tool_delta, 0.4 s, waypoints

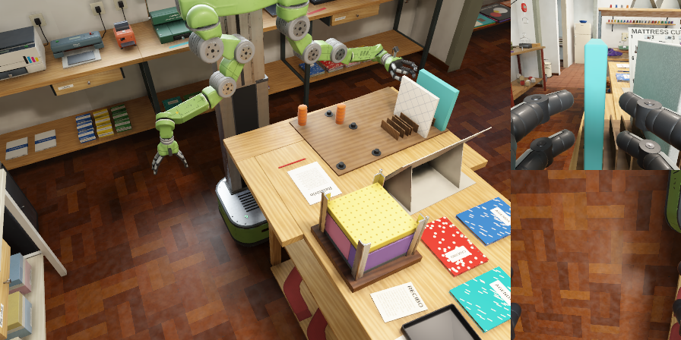R -476 1263 1323, -11 99 -8, 91 14 40, 126, tips 18 -74 147, 18 74 147, -18 74 147, -18 -74 147. L 696 1042 1673, 44 0 -90, -90 0 -44, 35, tips 18 26 146, 18 -26 146, -18 -25 147, -18 26 147. Base. Camera 2070, -4 70 71, 100 6 0

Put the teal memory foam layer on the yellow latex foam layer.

R500500500500500500500t500500500i500500500m500500500r500500500 L499499562500500500499t500500500i500500500m500500500r500500500 B500500500
